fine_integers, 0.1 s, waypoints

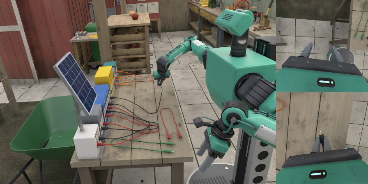R 354 -491 915, 8 -42 -91, -99 -16 -1, 14. L 396 448 1034, 41 -10 -91, -25 -97 0, 66. Base. Camera 647 1037 1610, -8 -90 -44, -99 12 -8
35382,-49126,91510,21544,-18277,4861,1354,39627,44822,103404,29918,-3796,6658,6626,0,0,0

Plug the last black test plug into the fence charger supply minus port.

36994,-49446,92767,22466,-17292,5038,29,39654,44836,103381,29916,-3622,6630,6626,-14,-61,-4
